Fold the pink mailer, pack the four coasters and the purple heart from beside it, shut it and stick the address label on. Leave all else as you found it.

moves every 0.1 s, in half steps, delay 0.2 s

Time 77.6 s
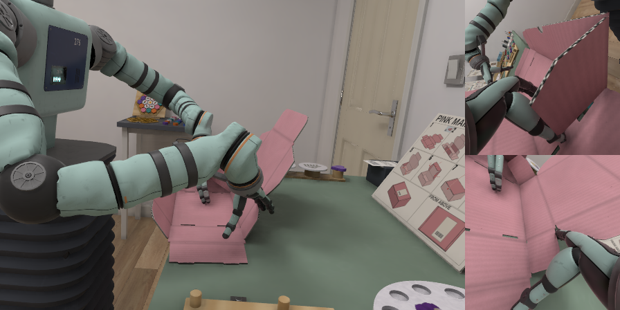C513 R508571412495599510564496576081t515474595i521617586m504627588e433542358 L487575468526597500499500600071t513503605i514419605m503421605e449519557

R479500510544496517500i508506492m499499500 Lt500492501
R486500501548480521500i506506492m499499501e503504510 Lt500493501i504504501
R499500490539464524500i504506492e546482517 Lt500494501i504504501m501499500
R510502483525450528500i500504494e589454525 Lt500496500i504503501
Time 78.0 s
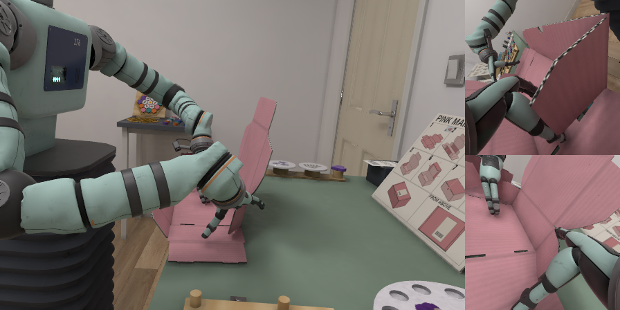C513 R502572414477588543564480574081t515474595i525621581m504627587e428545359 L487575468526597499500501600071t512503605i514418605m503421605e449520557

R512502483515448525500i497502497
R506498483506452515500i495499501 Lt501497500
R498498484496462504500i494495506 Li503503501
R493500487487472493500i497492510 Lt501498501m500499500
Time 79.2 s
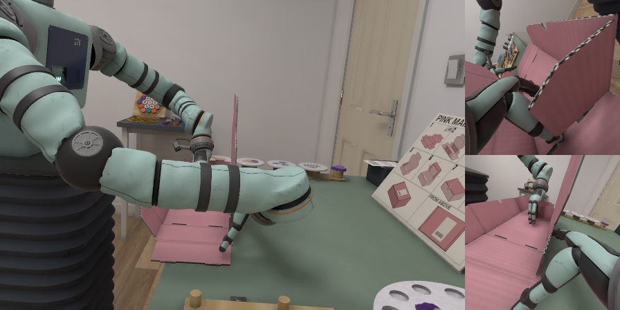C513 R503573409452585522516484597081t515474595i523617585m504627588e452530368 L486575468525597498501502600070t511502604i518417605m504421605e449519557

R500472518505494508500i507503493 Lt502498501i500504501m500499500
R495458525517502510500i500502497
R485448528530512513500i493499503 Lt502499500
R484456540543514506500i487496506 Lt502496500i499506501
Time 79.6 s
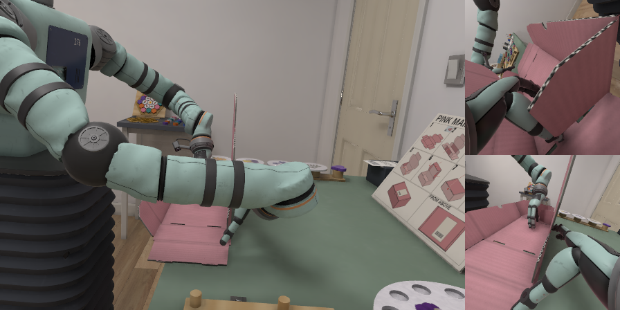C513 R502568412448581526516479596081t515474595i529622577m504627588e453529369 L486575468525597498501502600070t510501605i518417605m504421605e449519557

R490472555552512495500i486496506 Lt503491500i499509501m500502500
R503484544537502484500i489495506 Lt503492501i500508501
R514488523513488474500i497495506 Lt503494501i500507501m500501500
R524488516500482466500i507495506 Lt503496501i500506501m500499500
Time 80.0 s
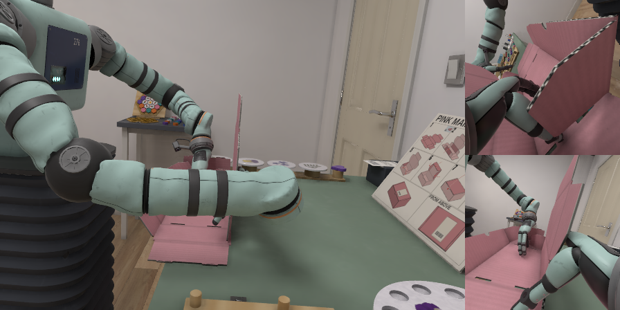C513 R500560422452571553521451585081t515474595i513619583m503627588e448536371 L486575468525597498501502600070t510501604i518417605m504422605e449519557

R528488519498482458500i513498502m501500500 Lt503497501i500505501
R527492525504486459500i514505495 Lt503498501
R523498532510488463500i514504494 Li500504501m500499500
R522502536513490468500t504500501i514504494 Lt502499500
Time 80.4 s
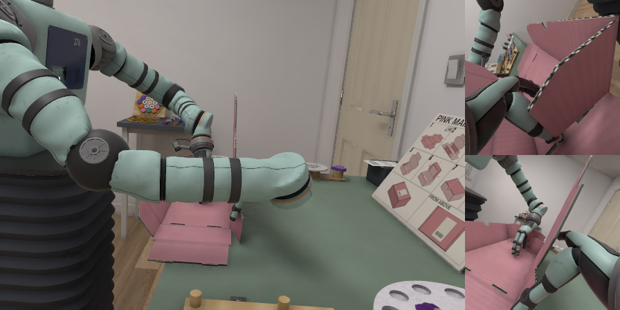C513 R506559426468581549496447585081t515474595i521614588m504627588e453532376 L486575468525597498501502600070t510501604i518417605m504421605e449519557

R518500536509492475500i510504493 Lm500499500
R512500539508498481500t504500500i502504493
R508500541507502487500t501501500i492506493
R506500534503502494500t498501500i487506493
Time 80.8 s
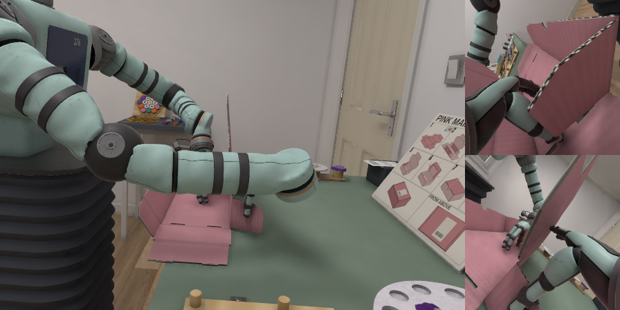C513 R511559434481581555481442579081t520475597i532620581m504627588e456531383 L486575468525597498501502600071t510501604i518417605m504420605e449519557

R502500522t501501501i487505492 Li500503501
R499500512
Rt501497499i504494508
Rt496498498i511492510
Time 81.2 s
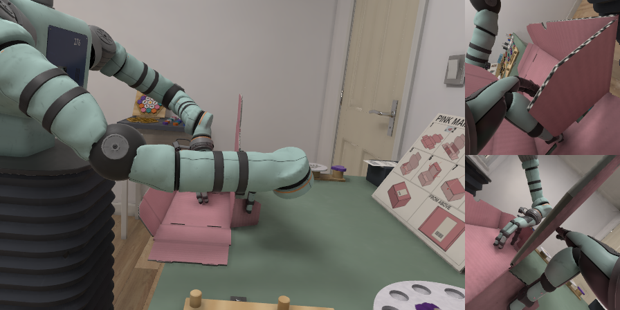C513 R511559440484581556480441579081t521476597i516625575m504627588e456532386 L486575468525597498501502600071t510501604i518417605m504420605e449519557

Rt495497498i513492510 Lt503500500
Ri513496503
Ri511503494
Rt498501500i505504493
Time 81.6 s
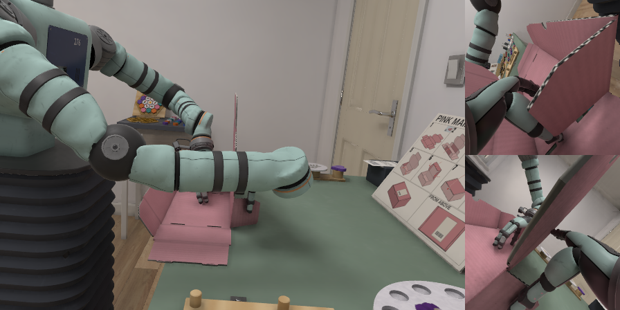C513 R511559440484581556480441579081t517474596i527617586m504627588e456532386 L486575468525597498501502600071t510501604i518416605m504420605e449519557

Ri496505493
Ri487504494
hold
Rt491501500i496496506
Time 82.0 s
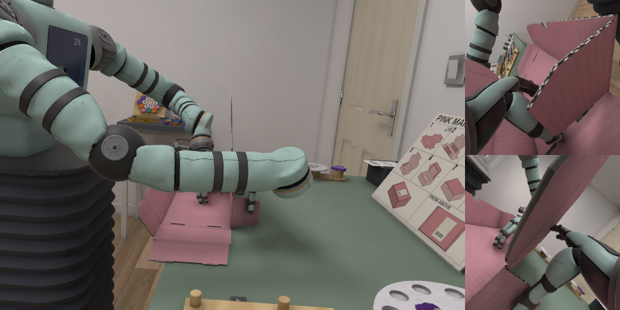C513 R511559440484581556480442579081t515474596i525621579m504627588e455532386 L486575468525597498501502600071t510501604i518416605m504420605e449519557

Rt488502500i502495507
Rt488502499i506495507
Rt490503499i509494507
Ri510494507
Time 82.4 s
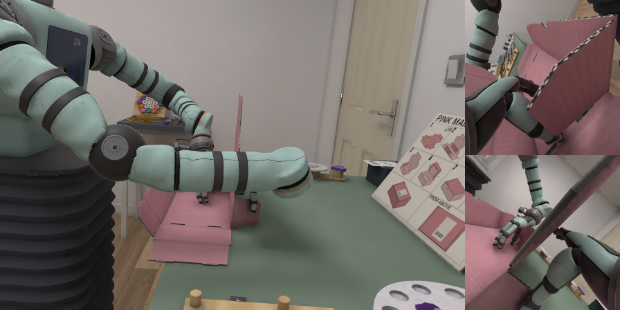C513 R511559440484581556480441579081t504476595i520619583m504627588e455532386 L486575468525597498501502600071t510501604i518416605m504420605e449519557

Rt498501500
Rt501499500i504498502
Ri498506494
hold
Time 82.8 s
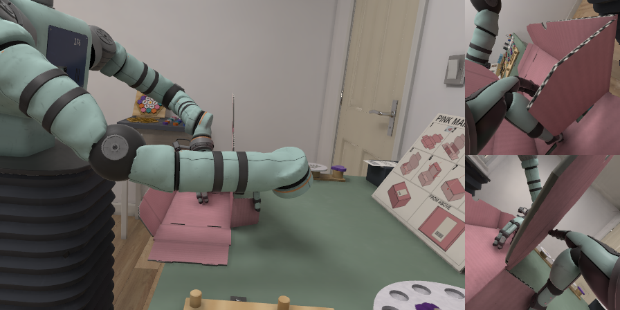C513 R511559440484581556481441579081t499477595i527613589m504627588e455532386 L486575468525597498501502600071t510501604i518416605m504420605e449519557

Rt496501499i494506493
R500498500t493502499i493505493
Rt490503499i492505493
Rt493502499
